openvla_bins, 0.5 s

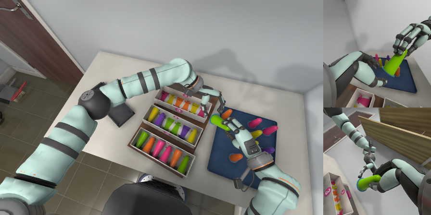R 214 65 493, -25 -35 91, -28 -87 -41, 17, tips 13 24 104, 18 54 105, 3 54 105. L 193 16 553, 21 88 42, -97 24 -2, 38, tips 13 -14 104, 18 -64 106, 4 -65 105. Base. Camera 760, -5 -42 -91

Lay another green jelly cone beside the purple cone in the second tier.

127 122 141 132 141 131 7 128 128 128 128 128 128 128 128 128 139 143 115 118 124 129 118 128 128 128 128 128 128 128 128 128 128 128 128
